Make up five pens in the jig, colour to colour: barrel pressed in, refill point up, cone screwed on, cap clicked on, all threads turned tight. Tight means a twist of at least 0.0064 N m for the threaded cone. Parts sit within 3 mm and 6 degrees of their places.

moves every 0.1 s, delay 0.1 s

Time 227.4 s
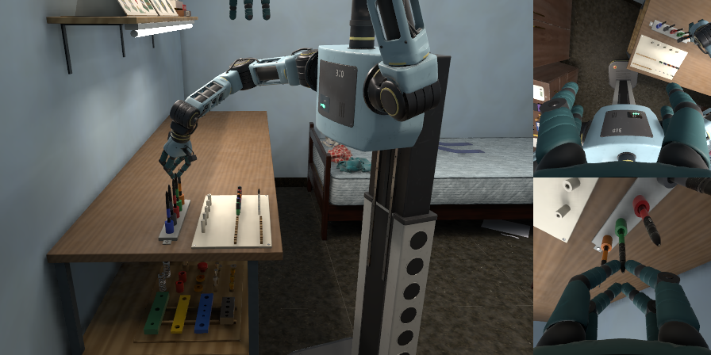C520 R426614582472591529427499432004t519491631i519511631m481505631r481493631e485541625 L492494500500600500468500595112t519566631i519434631m481434631r481566631e553468462

R504499501500539500500
R506499501500557501500
R507499501500570501500
R509499499501577501500
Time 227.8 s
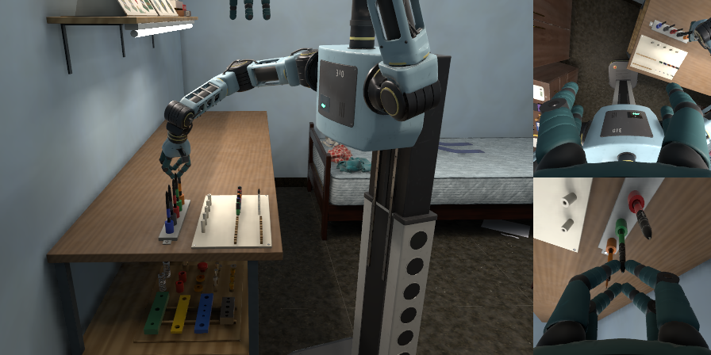C520 R427614583485592538406499466004t519491631i519511631m481505631r481493631e480543619 L492494500500600500468500595112t519566631i519434631m481434631r481566631e553468462

R509499498501580501500
R509499496501581501500
R508499495501581501500
R508499494501581501500
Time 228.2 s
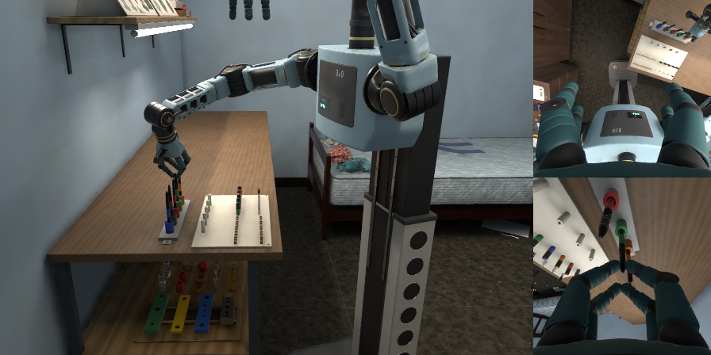C520 R430614583518591536412498547004t519491631i519511631m481505631r481493631e477547611 L492494500500600500468500595112t519566631i519434631m481434631r481566631e553468462

R506499493501581501500
R505499493501581501500
R503499492500581501500
R501500492500581501500
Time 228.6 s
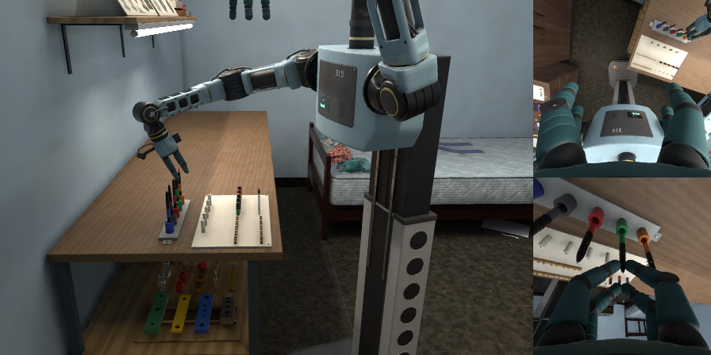C520 R432614580538592511478497597004t519491631i519511631m481505631r481493631e477549611 L492494500500600500468500595112t519566631i519434631m481434631r481566631e553468462

R500499493500581501500e517499531
R498499494500581501500
R497499494500581500500
R495499495500581500500
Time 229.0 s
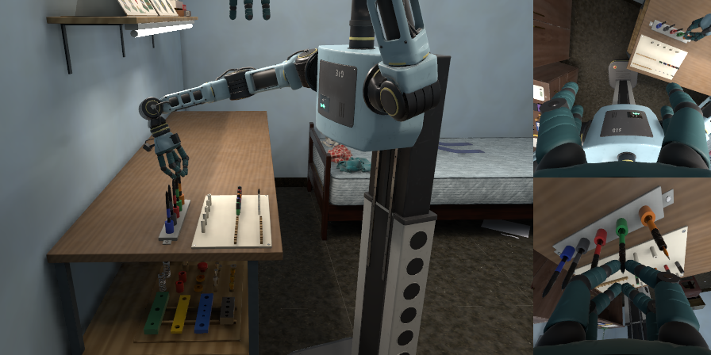C520 R431614577532592479558498581004t519491631i519511631m481505631r481493631e483549621 L492494500500600500468500595112t519566631i519434631m481434631r481566631e553468462

R495499496499582500500
R494499498499582501500
R495499499499582501500
R495499500499581501500
